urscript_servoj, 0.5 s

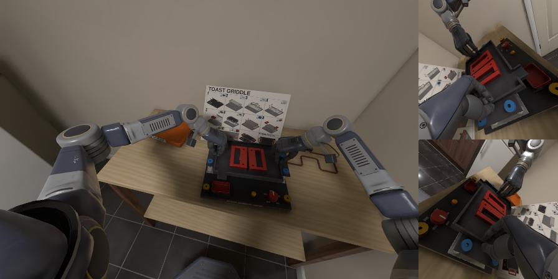R joints 41 66 -66 65 93 -85 -73, 557 -193 107, 6 0 -100, 2 100 1, 1, tips 16 39 124, 22 54 126, 4 56 126, -13 57 122, -28 50 110. L joints 36 80 -91 76 105 -57 -51, 541 76 107, 6 1 -100, -14 99 0, 1, tips 15 -39 124, 20 -54 126, 4 -56 125, -13 -57 122, -27 -51 109. Torso joints 624. Base. Camera 116 17 627, 69 15 -71, 21 -98 0
servoj([0.7193, 1.1587, -1.1535, 1.1279, 1.6173, -1.4762, -1.2785]) # right
rq_move(252) # right
set_thumb([0.016, 0.039, 0.124]) # right
set_index([0.022, 0.054, 0.126]) # right
set_middle([0.004, 0.056, 0.126]) # right
set_ring([-0.013, 0.057, 0.122]) # right
set_little([-0.028, 0.050, 0.110]) # right
servoj([0.6286, 1.3941, -1.5928, 1.3324, 1.8400, -1.0007, -0.8819]) # left
rq_move(252) # left
set_thumb([0.015, -0.039, 0.124]) # left
set_index([0.020, -0.054, 0.126]) # left
set_middle([0.004, -0.056, 0.125]) # left
set_ring([-0.013, -0.057, 0.122]) # left
set_little([-0.027, -0.051, 0.109]) # left
set_torso([0.624])
set_base([0.000, 0.000, 0.0000])

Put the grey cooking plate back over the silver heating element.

servoj([0.7223, 1.1465, -1.1563, 1.1317, 1.6069, -1.4677, -1.2798]) # right
rq_move(255) # right
set_thumb([0.020, 0.059, 0.116]) # right
set_index([0.020, 0.040, 0.120]) # right
set_middle([0.004, 0.049, 0.122]) # right
set_ring([-0.012, 0.052, 0.120]) # right
servoj([0.6328, 1.3830, -1.5974, 1.3330, 1.8295, -0.9930, -0.8821]) # left
rq_move(255) # left
set_thumb([0.018, -0.058, 0.116]) # left
set_index([0.020, -0.040, 0.120]) # left
set_middle([0.004, -0.050, 0.123]) # left
set_ring([-0.013, -0.053, 0.120]) # left
set_little([-0.027, -0.052, 0.109]) # left
set_base([0.000, 0.000, 0.0001])
